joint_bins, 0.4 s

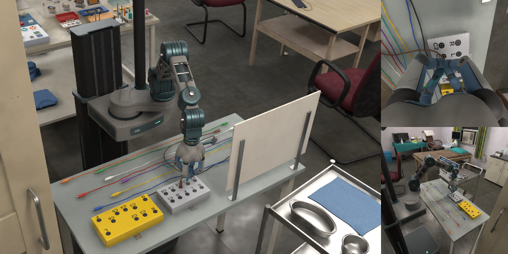R joints -55 77 31 91 2 59 36, 548 -29 98, -2 -1 -100, 51 -86 0, 0, tips 0 -12 154, 7 0 155, 0 8 155, -12 0 153. Torso joints 579. Base. Camera 1520 -892 1289, -60 53 -60, 63 77 5

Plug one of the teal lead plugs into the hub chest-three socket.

124 136 124 137 120 115 131 0 128 128 128 128 128 128 128 128 128 128 128 128 128 128 128 128
